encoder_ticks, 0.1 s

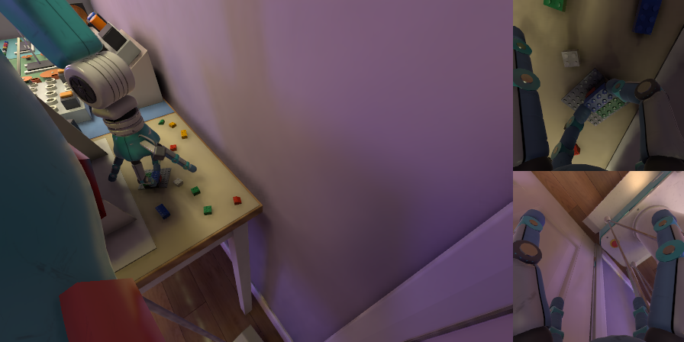R joints 12 39 -86 97 -164 60 172, 122 -222 671, -1 0 -100, 0 100 0, 126, tips 0 -73 123, 72 0 123, 0 72 123, -72 0 123. L joints 38 89 -104 117 43 -30 118, 198 467 832, 4 -3 -100, -59 -81 0, 28, tips 0 20 123, 87 0 116, 0 -21 123, -89 0 115. Torso joints 591. Base. Head 47 45. Camera 131 60 1188, 48 52 -71, 73 -68 0
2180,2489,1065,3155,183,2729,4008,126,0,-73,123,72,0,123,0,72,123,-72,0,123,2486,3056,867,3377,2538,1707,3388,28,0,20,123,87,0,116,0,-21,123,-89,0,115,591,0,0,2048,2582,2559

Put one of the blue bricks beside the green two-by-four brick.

2180,2489,1065,3155,183,2729,4008,126,0,-73,123,72,0,123,0,72,123,-72,0,123,2481,3051,868,3370,2535,1710,3389,13,0,15,121,89,0,115,0,-13,120,-89,0,115,591,0,0,2048,2582,2559
